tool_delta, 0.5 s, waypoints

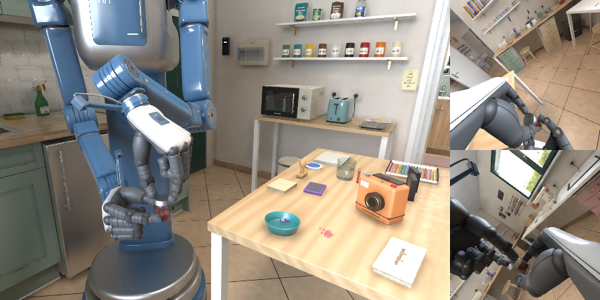R -146 328 595, 94 -4 -34, -34 0 -94, 16, tips 21 42 176, 22 93 178, 9 64 89, -14 61 79, -31 59 72. L -135 277 589, 0 100 0, -91 0 41, 17, tips 23 -38 177, 21 -91 179, 9 -62 98, -14 -58 87, -30 -56 79. Camera 1239, 0 28 96, 100 -1 0

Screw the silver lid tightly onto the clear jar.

R501498502500500500485t501515496i503483496m500500500r500500500l501500501 L500501501499501602485t499493498i501506499m499500500r499501500l500500501
